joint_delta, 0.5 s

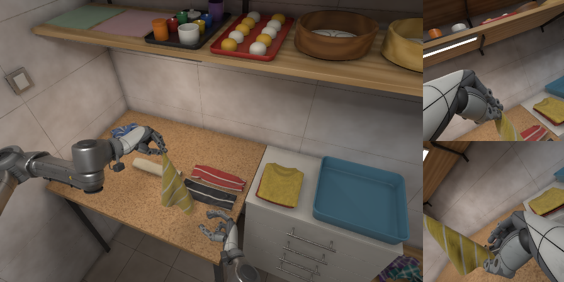R joints 14 57 -45 120 -12 -12 143, 561 -132 991, 17 95 -25, 98 -17 0, 32, tips 15 27 134, 26 75 135, 7 75 135, -11 44 71. L joints 68 54 -57 131 25 -73 90, 641 53 1201, 43 -35 -84, -87 9 -48, 0, tips 17 -43 136, 26 -51 135, 8 -53 136, -11 -47 60. Torso joints 748. Base. Camera 176 -370 1806, 64 33 -69, 41 -91 -5

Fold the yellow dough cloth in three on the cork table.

R501500500499500500500501t500501500i500499500m500500500r500499500 L500500500499501501499500t503477492i496509496m497509494r500500500
